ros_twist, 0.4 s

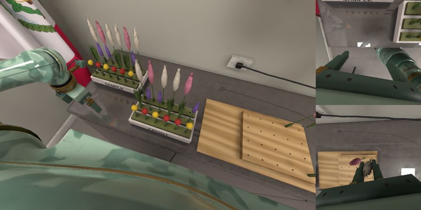R 527 -577 281, 35 6 -94, 18 -98 1, 21. L 277 373 203, 6 -1 -100, -24 -97 0, 110. Base. Camera 114 21 638, 48 16 -86, 31 -95 0

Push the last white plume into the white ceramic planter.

right_twist: {linear: {x: -0.066, y: 0.185, z: 0.098}, angular: {x: 0.01, y: 0.00, z: 0.51}}
right_gripper: {position: 0.017}
left_twist: {linear: {x: 0.000, y: 0.000, z: 0.000}, angular: {x: 0.00, y: 0.00, z: 0.00}}
left_gripper: {position: 0.110}
cmd_vel: {linear: {x: 0.000, y: 0.000}, angular: {z: 0.000}}
